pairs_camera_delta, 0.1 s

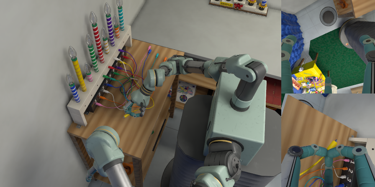R -57 99 1367, -51 71 48, -78 -62 8, 2, tips 0 -10 132, 6 3 129, -7 6 132. L -97 273 962, 3 58 82, 27 -79 55, 142, tips 0 82 147, 71 -41 147, -71 -41 147. Base. Camera 1303, -3 -58 -82

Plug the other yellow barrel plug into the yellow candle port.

R: position x=-50 y=-44 z=+2 rotation rx=-0.4 ry=+9.1 rz=+16.9 grip=-2 thumb thumb_x=+0 thumb_y=+5 thumb_z=-3 index index_x=-2 index_y=-1 index_z=-1 middle middle_x=+7 middle_y=-5 middle_z=-5 | L: position x=+0 y=+0 z=+0
